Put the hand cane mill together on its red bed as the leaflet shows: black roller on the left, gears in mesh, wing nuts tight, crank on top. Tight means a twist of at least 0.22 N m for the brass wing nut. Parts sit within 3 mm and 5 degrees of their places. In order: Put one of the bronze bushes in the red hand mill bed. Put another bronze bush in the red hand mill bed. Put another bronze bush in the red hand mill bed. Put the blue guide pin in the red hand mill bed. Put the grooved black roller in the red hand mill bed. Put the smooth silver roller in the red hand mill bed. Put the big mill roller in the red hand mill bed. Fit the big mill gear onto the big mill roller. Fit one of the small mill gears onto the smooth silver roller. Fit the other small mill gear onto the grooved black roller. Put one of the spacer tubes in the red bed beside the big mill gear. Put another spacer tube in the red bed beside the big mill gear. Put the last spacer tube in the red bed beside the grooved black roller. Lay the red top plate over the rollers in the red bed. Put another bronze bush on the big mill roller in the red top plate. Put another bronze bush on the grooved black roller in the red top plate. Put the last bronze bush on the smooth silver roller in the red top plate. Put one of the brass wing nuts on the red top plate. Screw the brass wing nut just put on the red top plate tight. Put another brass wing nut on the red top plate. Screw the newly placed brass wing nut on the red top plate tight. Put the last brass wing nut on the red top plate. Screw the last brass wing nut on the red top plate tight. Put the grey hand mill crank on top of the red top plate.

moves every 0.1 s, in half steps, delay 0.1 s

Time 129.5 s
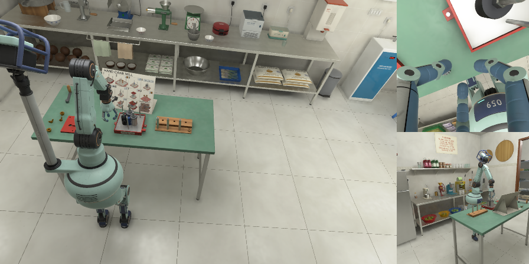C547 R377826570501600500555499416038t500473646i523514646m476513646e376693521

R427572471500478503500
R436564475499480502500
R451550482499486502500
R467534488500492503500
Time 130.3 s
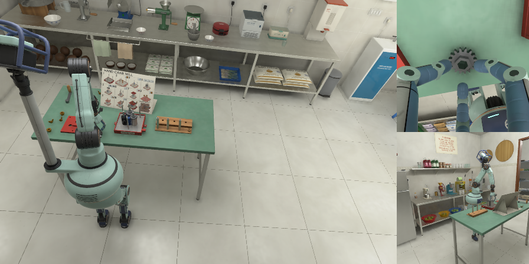C547 R357846562501600500571499429038t500473646i523514646m476513646e366702536

R500500500500478503500
R500502500500456503500
R502502501500444500500
R502502501500436500500
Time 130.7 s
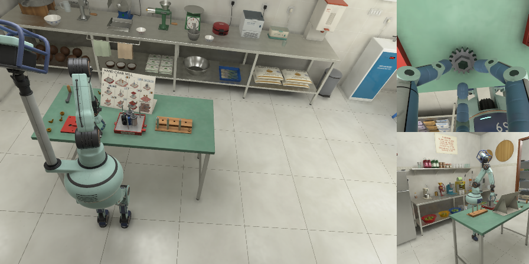C547 R357847562500600500581500442038t500473646i523514646m476513646e366702536

R500502500500434500500
R500504500500434500500
R500504500500432500500
R500504500500434500500
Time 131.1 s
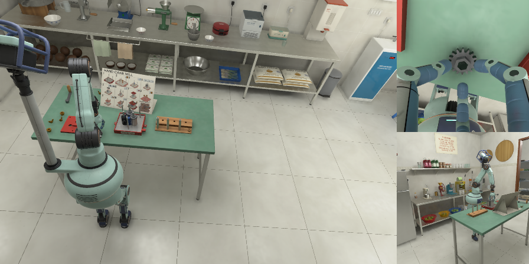C547 R358847562500600500599500488038t500473646i523514646m476513646e366702537

R500504500500434500500
R500504500500434500500
R500504500502434501500
R500504500502434501500
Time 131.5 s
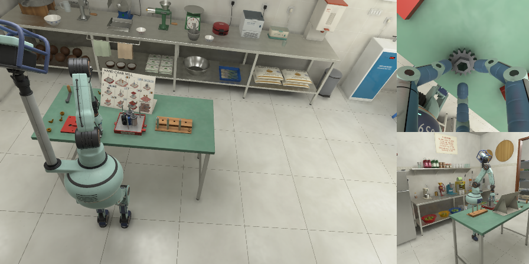C547 R358848562500600500592500538038t500473646i523514646m476513646e366703538

R500504500500432500500
R500506500500436500500
R500508500500446500500
R500510500500460500500t500505500i496498500m504498500
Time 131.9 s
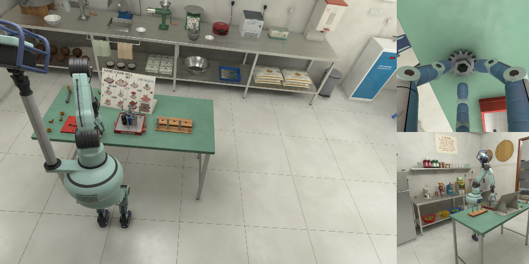C547 R357849562499600500562500578038t500473646i523514646m476513646e366704539

R500516500500478500500
R500522500
R500516500t500505500i496498500m504498500
R500506500500500500500i496498500m504498500
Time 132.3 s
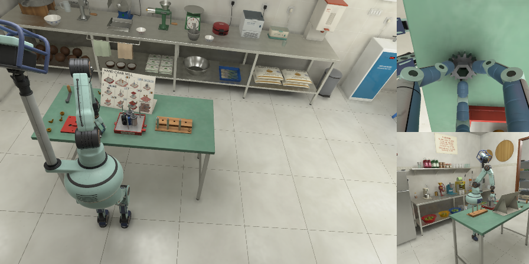C547 R358853562500600500546500589030t500478646i520512646m480512646e365706542

Rt500504500i497498500
Rt500499500i496497500m504498500
Rt500501500i500499500m500499500
Rt500507497i492495496m507496496
Rt500514494i485492492m515492492
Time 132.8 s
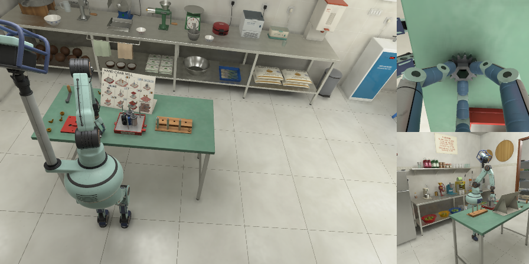C547 R358853562500600500546500589024t500480647i517510647m483509647e365707542

Rt500517491i480489488m519489488
R500496503t500516492m518489489
R505476504500504500500t500515493i482489489
R514452508500510500500
R536430519500516500500
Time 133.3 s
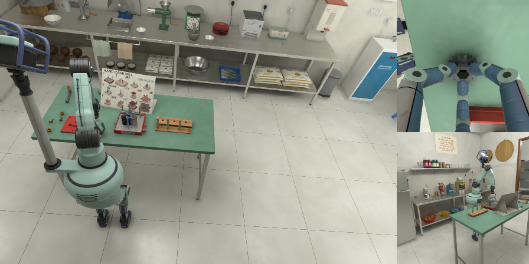C547 R358851562499600500547500588020t500482646i516510646m484509645e365705541

R558416533500522500500
R570412540500524500500
R575414543498524499500
R577416544498526499500
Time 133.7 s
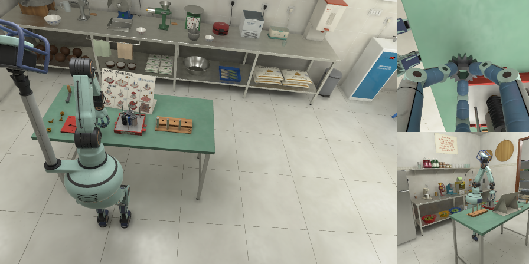C547 R369834568499600501559500580020t500482646i515510646m484509645e374696527

R577416544498526499500
R578418543501524498500
R578424543501524498500
R573444542498522499500
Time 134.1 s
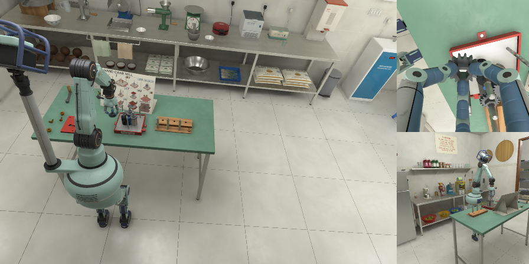C547 R386816578498600501574501568020t500482646i515510646m484509645e379691518

R563472536498520499500
R545502526500516497500
R525522513500512497500
R511518506
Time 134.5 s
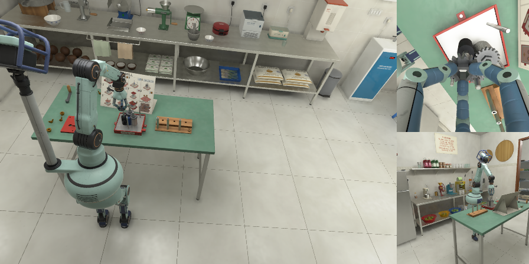C547 R399809585499600500583501556020t500482646i515510646m484509645e382692520

hold
R500500500
hold
hold
hold
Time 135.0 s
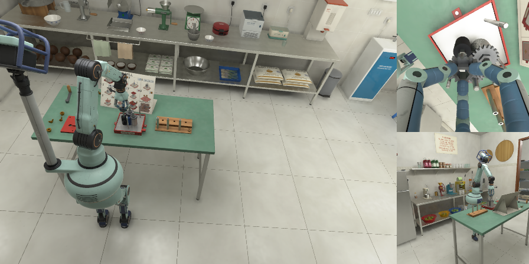C547 R401811586499600500584501554020t500482646i515510646m484509645e383693522

R498508499502498501500
R497516498
R498522499
R500528500
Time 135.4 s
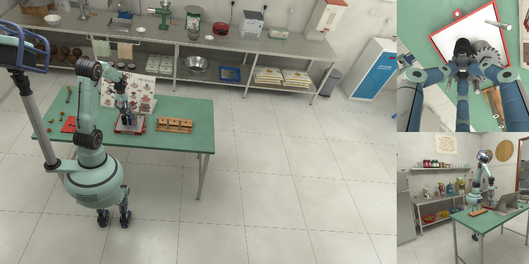C547 R400813586499600501584501554020t500482646i515510646m484509645e383694523

R500536500
R500540497
R500526497
hold
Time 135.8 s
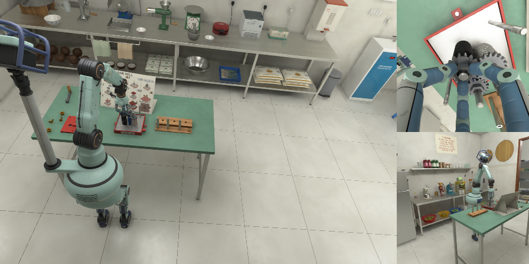C547 R400821585499600500584501554020t500482646i515510646m484509645e384696528

R500500500
hold
hold
hold
hold
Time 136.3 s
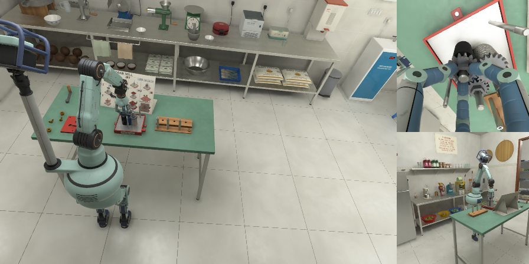C547 R400822586499600501584501554020t500482646i515510646m484509645e385697528

R500498503
hold
hold
hold
R500502497i482488489m518490490
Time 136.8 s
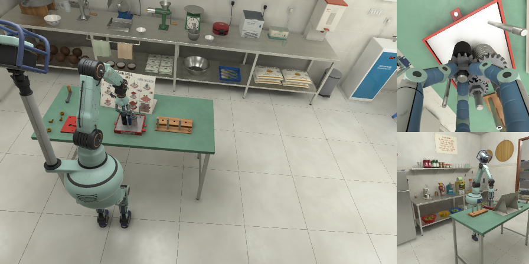C547 R400822586499600501584501554020t500482646i515510646m484509645e385697528

R500506497497500500500
R500508497
R500508500
R500510500
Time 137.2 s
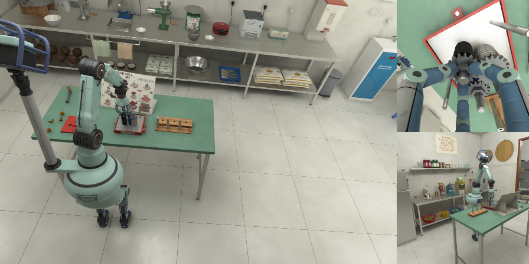C547 R400823585499600499584501554020t500482646i516509646m484509645e385697529

R500510500
R500510500
R500510500
R498508499
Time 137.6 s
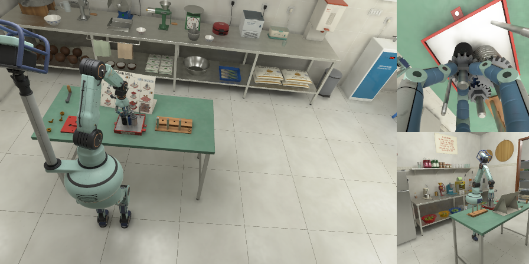C547 R400826586499600499584501554020t500482646i516509646m484509645e385698531

R498508499
R500506500
hold
R501500498
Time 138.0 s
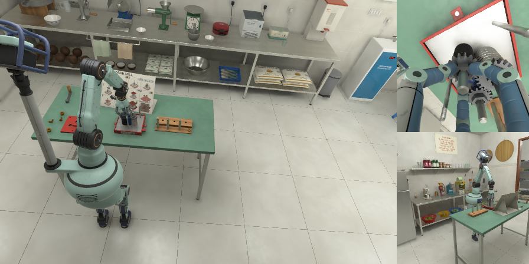C547 R400827585499600499584501554020t500482646i516509646m484509645e386699532

hold
R500500500
Rt500510496i488492494m512493494
R500498500t500502499i497498499m503498499
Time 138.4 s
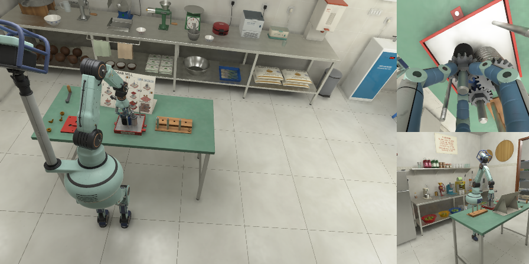C547 R400827585499600499584501554020t500482646i516509646m484509645e386699532

Rt500499500i501501500m499501500
R500498500t500497500i503502500m497502500
Rt500497500
hold
Rt500498500i501501500
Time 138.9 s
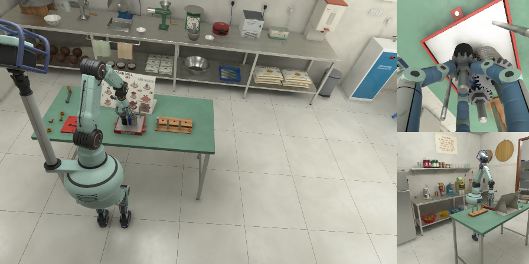C547 R400827585499600499584501554027t500478646i519511646m482511646e386699532

R500494500t500498500i502501500m498501500
R500474500
R500450500t500501500i499499500m501499500
R501424498t500505498i494496498m505497498
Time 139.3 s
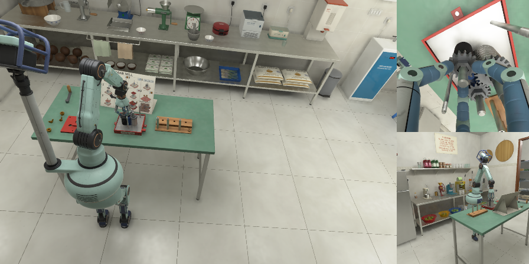C547 R400823585499600499584501554031t500476646i520512646m480512646e385698530

R506408499t500501500i501500500m499500500
R519416501i501500501m499500501
R539438501500498500500
R566466502
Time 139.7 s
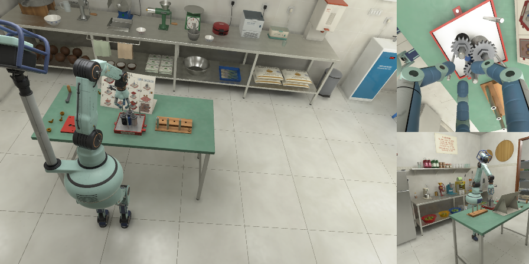C547 R403805585499600500584501555028t500478646i519511646m481511646e383692520

R586494501
R596520501498498499500
R600536502
R602544500500498497500
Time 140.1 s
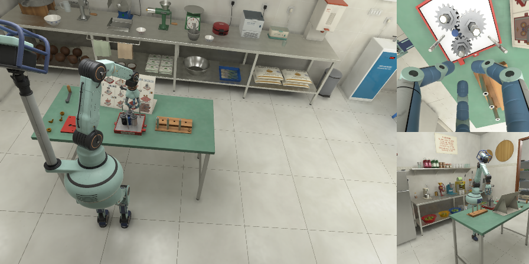C547 R422805586498600500583502556029t500478646i520511647m480511646e388694522

R600546499
R599548501501498498500
R599546501
R592542501
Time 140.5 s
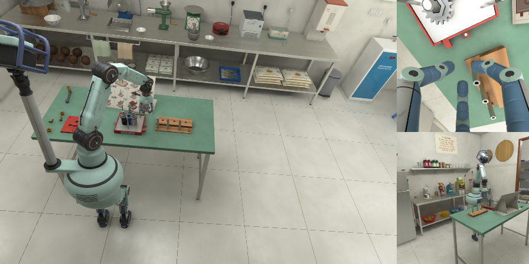C547 R444815586499600500582501557029t500478646i520511647m480511646e400701530

R579538501501498496500
R557528500
R534518501
R517508500
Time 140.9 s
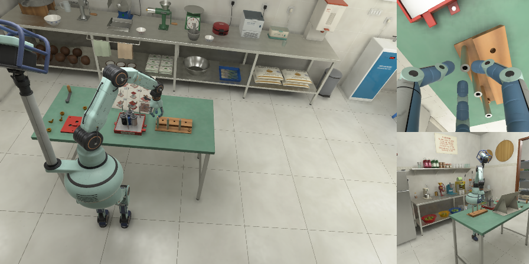C547 R460822586500600500582500558029t500478646i520511647m480511646e411708535

R504502501
hold
R500500500500500500500
R500500500
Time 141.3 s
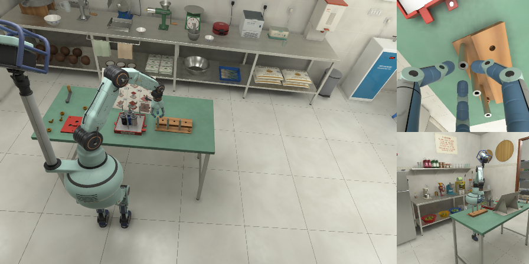C547 R461822586500600500582500558029t500478646i520511647m480511646e413709536

R500506500
R500522500
R500536500t500504500i495497500m504498500
R500540500
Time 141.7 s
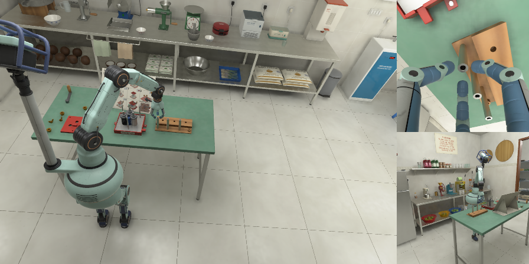C547 R461826586500600500582500558029t500478646i520511647m480511646e413710536

R500532500t500504500i495497500m504498500
R500516500t500504500i495497500m504498500
Rt500504500i495497500m504498500
R500500500t500504500i495497500m504498500
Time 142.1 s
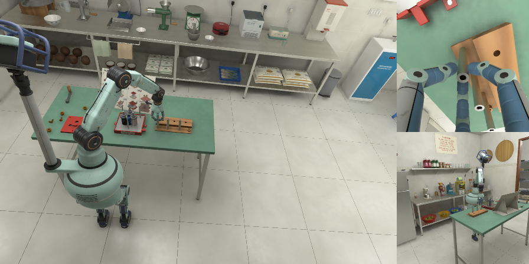C547 R461831586500600500582500558017t500483646i514508647m485508647e415713539

Rt500501500i498499499m501499499
Rt500506497i490495494m509495495
Rt500512494i483491489m516491490
Rt500516491i480488486m521489487
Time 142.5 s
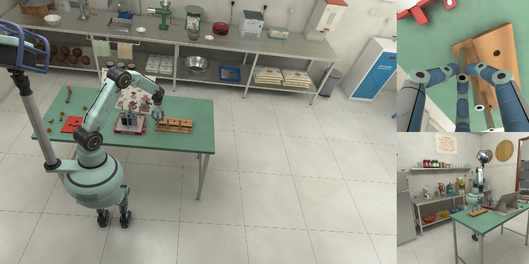C547 R461831586500600500582500558013t500485646i511507647m486507646e415713539

Rt500515492m520489488
R500492500t500514493i482489488m519490489
R500472500t500509495i487492492m514493492
R496448502
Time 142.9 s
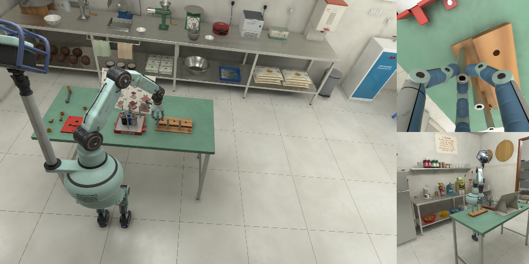C547 R461830586500600500582500558012t500486646i511506646m487507646e415713538

R487424508
R473410520m513493493
R451414536499498502500t500511495i485491492m515492492
R434422546499496502500t500513494i484490490m517491490
